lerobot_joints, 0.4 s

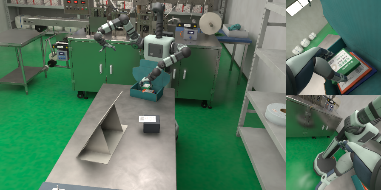R joints 149 7 -47 97 -43 -95 -140, 295 -421 1088, -24 -21 -95, -75 66 4, 81, tips 13 -31 89, 18 110 89, 3 111 91, -10 111 88. L joints 105 28 57 90 28 -40 -100, 457 50 895, -24 -3 -97, 3 100 -4, 70, tips 13 4 104, 18 -79 107, 3 -77 106, -10 -77 102. Torso joints 717. Base. Camera 2385 793 1814, -83 -33 -44, -39 92 3
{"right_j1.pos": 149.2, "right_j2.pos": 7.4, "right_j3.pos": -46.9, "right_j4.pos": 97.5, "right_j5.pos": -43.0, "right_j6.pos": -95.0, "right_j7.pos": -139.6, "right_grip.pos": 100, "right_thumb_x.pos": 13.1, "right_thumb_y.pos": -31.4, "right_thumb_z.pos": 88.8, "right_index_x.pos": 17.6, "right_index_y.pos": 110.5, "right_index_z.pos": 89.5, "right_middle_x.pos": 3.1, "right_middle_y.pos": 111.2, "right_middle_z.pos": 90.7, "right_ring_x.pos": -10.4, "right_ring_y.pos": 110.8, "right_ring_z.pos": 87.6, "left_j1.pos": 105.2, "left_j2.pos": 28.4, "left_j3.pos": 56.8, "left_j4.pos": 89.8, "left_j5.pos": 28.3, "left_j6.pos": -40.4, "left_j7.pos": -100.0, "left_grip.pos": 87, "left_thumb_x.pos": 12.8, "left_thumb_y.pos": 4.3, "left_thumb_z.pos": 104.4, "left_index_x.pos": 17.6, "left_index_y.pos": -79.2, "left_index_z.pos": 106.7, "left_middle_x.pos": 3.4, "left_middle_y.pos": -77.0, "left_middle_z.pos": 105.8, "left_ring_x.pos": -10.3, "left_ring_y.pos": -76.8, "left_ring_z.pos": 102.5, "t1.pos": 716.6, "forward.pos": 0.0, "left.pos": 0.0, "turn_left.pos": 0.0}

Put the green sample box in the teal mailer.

{"right_j1.pos": 149.2, "right_j2.pos": 7.3, "right_j3.pos": -47.0, "right_j4.pos": 97.5, "right_j5.pos": -43.1, "right_j6.pos": -95.0, "right_j7.pos": -139.6, "right_grip.pos": 100, "right_thumb_x.pos": 13.1, "right_thumb_y.pos": -31.7, "right_thumb_z.pos": 88.4, "right_index_x.pos": 17.6, "right_index_y.pos": 110.9, "right_index_z.pos": 89.0, "right_middle_x.pos": 3.1, "right_middle_y.pos": 111.2, "right_middle_z.pos": 90.6, "right_ring_x.pos": -10.3, "right_ring_y.pos": 110.8, "right_ring_z.pos": 87.6, "left_j1.pos": 100.7, "left_j2.pos": 27.0, "left_j3.pos": 54.6, "left_j4.pos": 87.8, "left_j5.pos": 25.3, "left_j6.pos": -38.2, "left_j7.pos": -102.2, "left_grip.pos": 68, "left_thumb_x.pos": 11.5, "left_thumb_y.pos": -10.4, "left_thumb_z.pos": 106.3, "left_index_x.pos": 17.9, "left_index_y.pos": -78.1, "left_index_z.pos": 106.9, "left_middle_x.pos": 4.3, "left_middle_y.pos": -68.1, "left_middle_z.pos": 105.2, "left_ring_x.pos": -10.2, "left_ring_y.pos": -71.0, "left_ring_z.pos": 102.8, "t1.pos": 716.7, "forward.pos": 0.0, "left.pos": 0.0, "turn_left.pos": 0.0}
